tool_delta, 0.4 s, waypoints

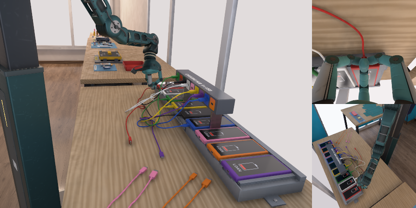R 16 372 1198, 25 96 9, 31 -17 93, 16, tips 0 -13 138, 14 8 137, 16 -9 115. Base. Camera 412, 2 36 93, 100 -4 0

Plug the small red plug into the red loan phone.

R497503501499499500501t500524477i468484466m500500502 B500500500
